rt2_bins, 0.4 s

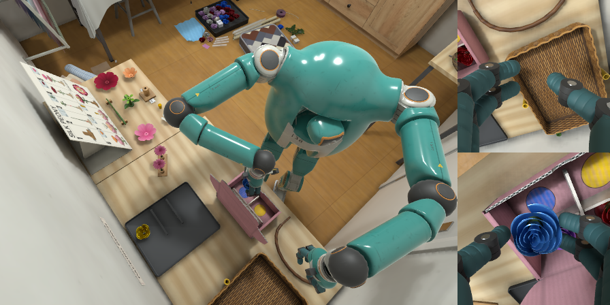R 326 -159 113, -4 -7 -100, 85 52 -7, 45, tips 0 -31 145, 12 31 146, -12 30 146. L 569 64 278, -1 0 -100, 83 55 -1, 26, tips 0 22 146, 12 -21 147, -12 -21 147. Base. Camera 674 -187 1050, -43 -8 -90, -32 94 7

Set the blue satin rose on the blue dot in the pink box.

0 127 129 115 128 128 127 171 128 128 128 128 128 128 128 128 128 128 128 128 128 128 128 202 128 128 128 128 128 128 128 128 128 128 128 128
